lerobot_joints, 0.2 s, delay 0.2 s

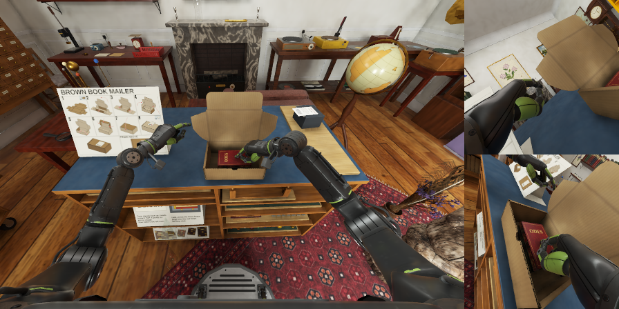R joints 39 28 -38 101 52 -69 -5, 518 -70 894, 8 12 -99, 66 74 15, 0, tips 33 78 94, 28 106 124, 6 41 64, -10 38 59, -22 37 54. L joints 21 29 -8 94 71 -33 -37, 617 219 947, 63 -35 -69, -60 34 -72, 0, tips 32 -78 95, 29 -109 121, 5 -40 64, -10 -38 59, -22 -37 55. Torso joints 417. Base. Head 0 47. Camera 103 1 1390, 68 0 -73, 0 -100 0
{"right_j1.pos": 38.7, "right_j2.pos": 27.8, "right_j3.pos": -37.5, "right_j4.pos": 101.4, "right_j5.pos": 52.3, "right_j6.pos": -68.7, "right_j7.pos": -5.3, "right_grip.pos": 0, "right_thumb_x.pos": 33.1, "right_thumb_y.pos": 77.9, "right_thumb_z.pos": 94.4, "right_index_x.pos": 28.3, "right_index_y.pos": 106.2, "right_index_z.pos": 124.0, "right_middle_x.pos": 5.7, "right_middle_y.pos": 40.7, "right_middle_z.pos": 64.1, "right_ring_x.pos": -10.0, "right_ring_y.pos": 37.6, "right_ring_z.pos": 58.9, "right_little_x.pos": -22.2, "right_little_y.pos": 37.4, "right_little_z.pos": 54.4, "left_j1.pos": 20.7, "left_j2.pos": 29.1, "left_j3.pos": -8.1, "left_j4.pos": 93.6, "left_j5.pos": 70.6, "left_j6.pos": -33.0, "left_j7.pos": -36.6, "left_grip.pos": 0, "left_thumb_x.pos": 32.3, "left_thumb_y.pos": -77.8, "left_thumb_z.pos": 94.6, "left_index_x.pos": 29.0, "left_index_y.pos": -109.5, "left_index_z.pos": 121.2, "left_middle_x.pos": 5.5, "left_middle_y.pos": -40.0, "left_middle_z.pos": 63.8, "left_ring_x.pos": -9.7, "left_ring_y.pos": -37.7, "left_ring_z.pos": 58.7, "left_little_x.pos": -22.1, "left_little_y.pos": -37.1, "left_little_z.pos": 54.7, "t1.pos": 416.6, "forward.pos": 0.0, "left.pos": 0.0, "turn_left.pos": 0.0, "pan.pos": 0.0, "tilt.pos": 46.9}

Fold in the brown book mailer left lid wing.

{"right_j1.pos": 36.1, "right_j2.pos": 28.2, "right_j3.pos": -37.9, "right_j4.pos": 100.4, "right_j5.pos": 51.5, "right_j6.pos": -65.6, "right_j7.pos": -6.8, "right_grip.pos": 0, "right_thumb_x.pos": 33.2, "right_thumb_y.pos": 78.6, "right_thumb_z.pos": 94.4, "right_index_x.pos": 28.9, "right_index_y.pos": 110.2, "right_index_z.pos": 120.8, "right_middle_x.pos": 5.5, "right_middle_y.pos": 40.4, "right_middle_z.pos": 64.5, "right_ring_x.pos": -9.5, "right_ring_y.pos": 37.5, "right_ring_z.pos": 59.6, "right_little_x.pos": -22.0, "right_little_y.pos": 37.5, "right_little_z.pos": 54.3, "left_j1.pos": 18.0, "left_j2.pos": 25.6, "left_j3.pos": -8.0, "left_j4.pos": 99.1, "left_j5.pos": 57.5, "left_j6.pos": -33.0, "left_j7.pos": -26.4, "left_grip.pos": 0, "left_thumb_x.pos": 33.0, "left_thumb_y.pos": -78.2, "left_thumb_z.pos": 94.4, "left_index_x.pos": 29.0, "left_index_y.pos": -110.4, "left_index_z.pos": 121.1, "left_middle_x.pos": 5.5, "left_middle_y.pos": -40.1, "left_middle_z.pos": 63.7, "left_ring_x.pos": -9.8, "left_ring_y.pos": -37.9, "left_ring_z.pos": 58.9, "left_little_x.pos": -22.1, "left_little_y.pos": -37.3, "left_little_z.pos": 54.2, "t1.pos": 416.5, "forward.pos": 0.1, "left.pos": 0.0, "turn_left.pos": 0.0, "pan.pos": 0.0, "tilt.pos": 46.9}
